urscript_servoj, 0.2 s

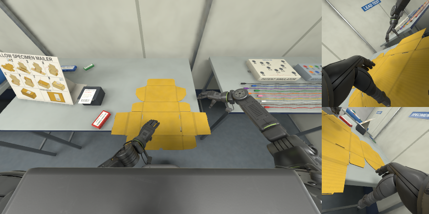R joints 26 48 -33 72 104 -51 -71, 540 -289 818, 15 23 -96, 54 80 28, 81, tips 21 -7 105, 18 90 104, 4 91 105, -11 90 102, -24 88 86. L joints -16 34 -46 129 -30 -38 46, 332 38 832, 41 -22 -89, -78 41 -46, 81, tips 13 11 103, 18 -89 104, 4 -89 105, -11 -90 102, -24 -88 86. Torso joints 757. Base. Head 0 57. Camera 122 -1 1413, 54 0 -84, 0 -100 0
servoj([0.4503, 0.8325, -0.5750, 1.2650, 1.8233, -0.8974, -1.2461]) # right
rq_move(0) # right
set_thumb([0.021, -0.007, 0.105]) # right
set_index([0.018, 0.090, 0.104]) # right
set_middle([0.004, 0.091, 0.105]) # right
set_ring([-0.011, 0.090, 0.102]) # right
set_little([-0.024, 0.088, 0.086]) # right
servoj([-0.2835, 0.5894, -0.7963, 2.2582, -0.5268, -0.6707, 0.7991]) # left
rq_move(0) # left
set_thumb([0.013, 0.011, 0.103]) # left
set_index([0.018, -0.089, 0.104]) # left
set_middle([0.004, -0.089, 0.105]) # left
set_ring([-0.011, -0.090, 0.102]) # left
set_little([-0.024, -0.088, 0.086]) # left
set_torso([0.757])
set_base([0.000, 0.000, 0.0000])
set_head([0.0049, 1.0031])

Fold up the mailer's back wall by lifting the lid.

rq_move(93) # right
set_thumb([0.066, 0.061, 0.079]) # right
set_index([0.022, 0.119, 0.084]) # right
set_middle([0.004, 0.118, 0.095]) # right
set_ring([-0.014, 0.113, 0.090]) # right
set_little([-0.029, 0.094, 0.082]) # right
set_thumb([0.013, 0.010, 0.103]) # left
set_base([0.000, 0.000, -0.0005])
